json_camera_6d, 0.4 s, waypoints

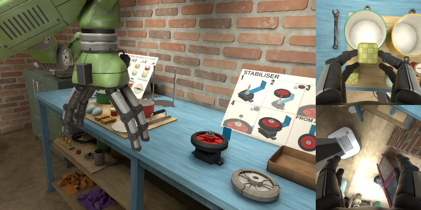R -100 51 418, -2 94 34, 94 14 -33, 126, tips 18 -74 147, 18 74 147, -18 74 147, -18 -74 147. L -343 -106 1237, 18 84 52, 76 22 -62, 43, tips 18 28 146, 18 -31 147, -18 -31 148, -18 36 147. Base. Camera 396, 4 -95 -29
{"right": {"position": [-0.100, 0.051, 0.418], "rotation": [0.354, -0.306, 0.884, 0.935, 0.138, -0.326], "gripper": 0.126, "thumb": [0.018, -0.074, 0.147], "index": [0.018, 0.074, 0.147], "middle": [-0.018, 0.074, 0.147], "ring": [-0.018, -0.074, 0.147]}, "left": {"position": [-0.343, -0.106, 1.237], "rotation": [0.629, -0.503, 0.593, 0.756, 0.219, -0.616], "gripper": 0.043, "thumb": [0.018, 0.028, 0.146], "index": [0.018, -0.031, 0.147], "middle": [-0.018, -0.031, 0.148], "ring": [-0.018, 0.036, 0.147]}, "base": [0.000, 0.000, 0.000]}

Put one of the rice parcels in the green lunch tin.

{"right": {"position": [-0.100, 0.051, 0.417], "rotation": [0.353, -0.307, 0.884, 0.935, 0.138, -0.326], "gripper": 0.126, "thumb": [0.018, -0.074, 0.147], "index": [0.018, 0.074, 0.147], "middle": [-0.018, 0.074, 0.147], "ring": [-0.018, -0.074, 0.147]}, "left": {"position": [-0.297, -0.130, 1.306], "rotation": [0.658, -0.503, 0.560, 0.728, 0.234, -0.645], "gripper": 0.028, "thumb": [0.018, 0.023, 0.145], "index": [0.018, -0.026, 0.147], "middle": [-0.018, -0.031, 0.148], "ring": [-0.018, 0.036, 0.147]}, "base": [0.000, 0.000, 0.000]}
